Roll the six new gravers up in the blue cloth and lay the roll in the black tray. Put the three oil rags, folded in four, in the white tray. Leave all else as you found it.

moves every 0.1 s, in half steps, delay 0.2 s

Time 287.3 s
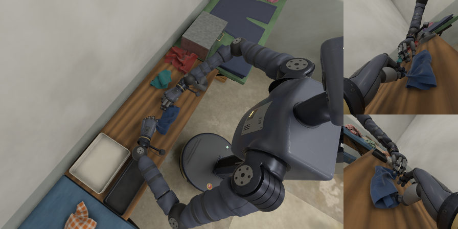C567 R504708343456578456445438445029t515525624i524569625m506569625r490540566l479539560e599647408 L490706321514579559482561423000t515453624i526448626m504454625r487453622l472451610e520672211

R493500490
R494500492498500501500t500501500i500499500m500499500
R496500491t500503500m500498500l500500499
R496498491t500501500
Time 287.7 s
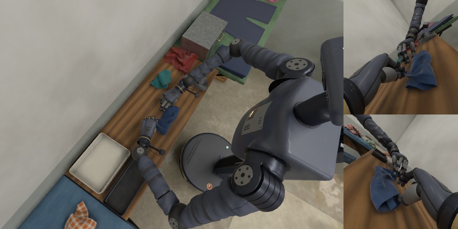C567 R503708341456578456445437445029t515525624i524569625m506569625r490540566l479539560e598648407 L490706321514579559482561423000t515453624i526448626m504454625r487453622l472451610e520672211

R497494493499500503500t500502500i500499500
R498490494t501509498i500495499m500496499r500501498l500500498
R500492496498500501500t501500500i500499500m500499500r499500500l501500500
Rt501506499i500497500m500496499r500500499l501500500
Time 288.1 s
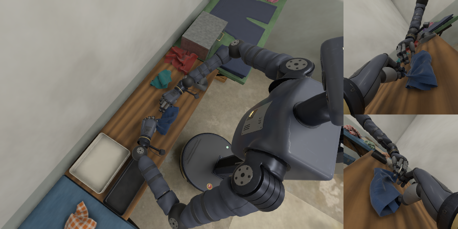C567 R502707339455577455445436445023t515529624i524567625m506566625r491540566l478539559e597649407 L490706321514579559482561423000t515453624i526448626m504454625r487453622l472451610e520672211

Rt500497501i500501500m500501500r500500501l500500501
Rt500504499i500498499m500498499r500500499
Rt499497501i500501500m500502501r500500501
Rm500501501
Ri500501501
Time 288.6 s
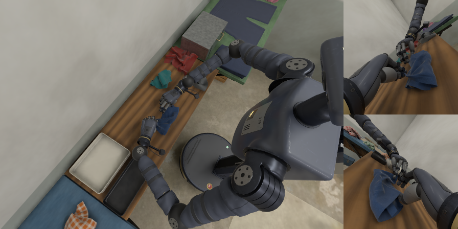C567 R502707339455577455446436446018t516532623i524564624m506564624r490540565l478539559e597649407 L490706321514579559482561423000t515453624i526448626m504454625r487453622l472451610e520672211

hold
Rt500499500
R500498500
hold
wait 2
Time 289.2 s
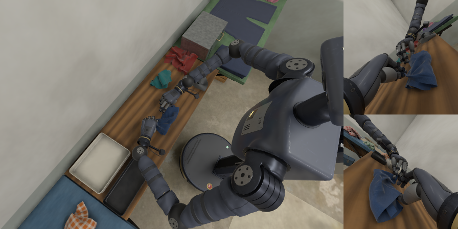C567 R502707339455577455445436446022t515528624i524566625m506565625r490540566l478539559e597648407 L490706321514579559482561423000t515453624i526448626m504454625r487453622l472451610e520672211

hold
hold
hold
hold
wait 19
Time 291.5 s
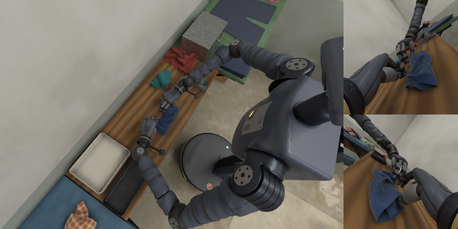C567 R502707339455577455445436446022t515528624i524566625m506565625r490540566l478539559e597648407 L490706321514579559482561423000t515453624i526448626m504454625r487453622l472451610e520672211

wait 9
R503502501t500502500i500499500m500499500
Rt501506499i500497499m500497499r500500499l501500499
R504502500t500502500i500499500m500499500r499500500l501500500
R505502502t501507498i500496499m500496499r500500498l500500499
Rt500501500i500498500m500498500r500500501l500500501
R503502501t500502500i500496500m500496500
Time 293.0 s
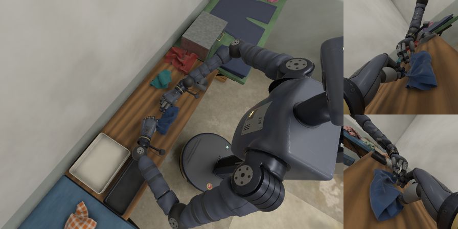C567 R503707339455577455445436446017t515532624i524564625m506564625r490540566l479539559e598649407 L490706321514579559482561423000t515453624i526448626m504454625r487453622l472451610e520672211

Rt500503500i500499500m500498500r500501500l501500500
Rt499500501i500499501m500498501r500501500l501500500
Rt500503499i500498499m500498499r500500499
Rt501510496i499494498m500494497r500500497l500500498
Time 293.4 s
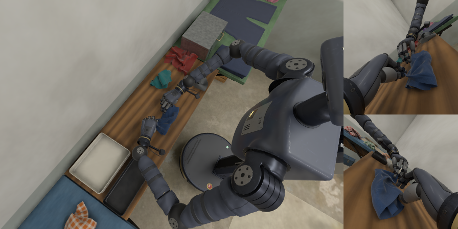C567 R503707340455577455446436446009t515536624i524560625m506560625r490541566l479539559e598649407 L490706321514579559482561423000t515453624i526448626m504454625r487453622l472451610e520672211

Rt500499500i500499500m500501500r500499500l499500500
Rm500502501r500500501l500500501
Rt499496503i501499501m500499502
Ri500496501
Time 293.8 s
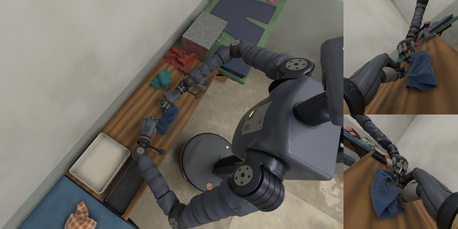C567 R503707340455577455445436446006t515537623i523558625m506558624r490540565l478539559e598649407 L490706321514579559482561423000t515453624i526448626m504454625r487453622l472451610e520672211

Rt500503500i500495500m500496500
Rt500505500i500494500m500495500
Rt500505500i500494499m500495500
Rt500504500i500494499m500495500
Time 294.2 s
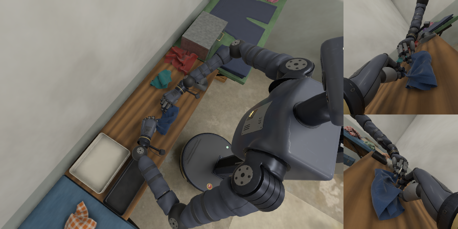C567 R503707340455577455445436446000t515538624i524553626m506554625r490540566l479539560e598649407 L490706321514579559482561423000t515453624i526448626m504454625r487453622l472451610e520672211

Rt500505500i500495499m500495500
Rt500507500m500495500
hold
Rt501508498i498497499m499495498
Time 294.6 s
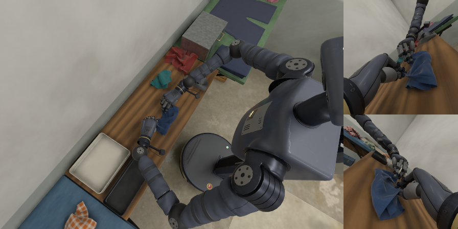C567 R503707340455577455445436446000t515540626i525549625m507551627r490540566l479539560e598649407 L490706321514579559482561423000t515453624i526448626m504454625r487453622l472451610e520672211

Rt501517494i497492497m499491495r500500498l500500498
Rt502525491i496489496m498487493r500500497
Rt503528489i495488495m498486492l501500497
Rr500500497
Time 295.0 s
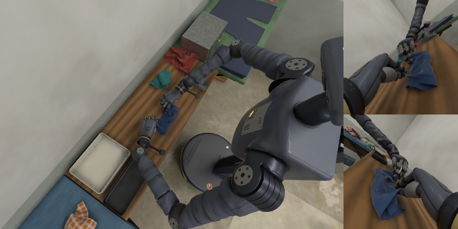C567 R503707340455577455446436446000t515540626i525548625m508550627r490540564l479539558e598649407 L490706321514579559482561423000t515453624i526448626m504454625r487453622l472451610e520672211

Rt502528489r500500497l501501497
Ri498486494
Rr500500497l500500498
Rl500500498
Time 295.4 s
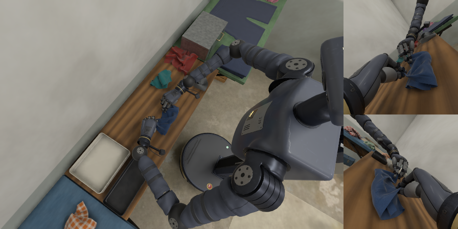C567 R503707340455577455446436446000t515540626i522550625m507550627r490540561l479540555e598649407 L490706321514579559482561423000t515453624i526448626m504454625r487453622l472451610e520672211

Ri496488495r500500497l500500498
Rl500501498
Rr499501498
Rl500501499
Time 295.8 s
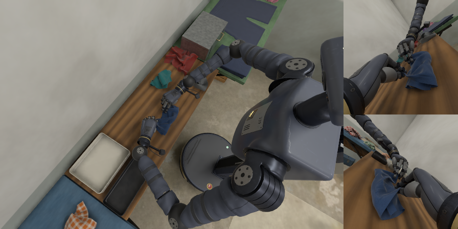C567 R503707340455577455446436446000t515541626i525548625m507549627r491540558l479540552e598649407 L490706321514579559482561423000t515453624i526448626m504454625r487453622l472451610e520672211

Rl500501499
Rr500501499
R502498499l500501499
R503494503500502500500r500502499 L500496496e496494491
R505490507502504499500 L501492491500498500500e497490484
R509488507502506499500 L501488487500496500500
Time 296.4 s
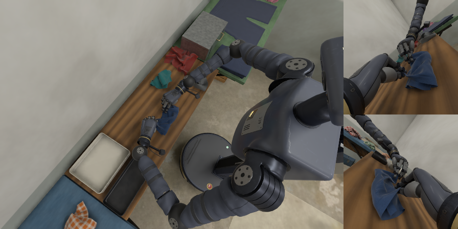C567 R504707340454577455445436446000t515541626i525548625m507549627r490542556l478542551e599649408 L490706321514579559482561423000t515453624i526448626m504454625r487453622l472451610e520671210

R511484506501508497500 L502488484498496501500
R512486508503508497500 L501488487498496501500
R510486509503508497500 L500486489498496501500
R510486509503508497500 L502486488498496501500
